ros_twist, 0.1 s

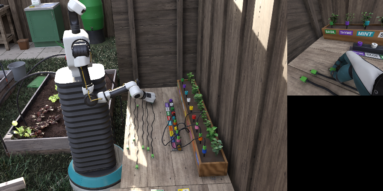R 463 -162 15, 9 64 -76, 99 -14 0, 0, tips 16 37 124, 16 59 125, 7 43 66, -10 41 58, -21 39 54. Base. Camera 118 -2049 1066, 14 87 -47, 98 -19 -6

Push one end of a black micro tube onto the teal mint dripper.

twist: {linear: {x: 0.004, y: -0.003, z: 0.141}, angular: {x: -0.04, y: 0.01, z: 0.05}}
gripper: {position: 0.000}
thumb: {thumb_x: 0.000, thumb_y: 0.000, thumb_z: 0.000}
index: {index_x: 0.000, index_y: 0.000, index_z: 0.000}
middle: {middle_x: 0.000, middle_y: 0.000, middle_z: 0.000}
ring: {ring_x: 0.000, ring_y: 0.000, ring_z: 0.000}
little: {little_x: 0.000, little_y: 0.000, little_z: 0.000}
cmd_vel: {linear: {x: 0.000, y: 0.000}, angular: {z: 0.00}}
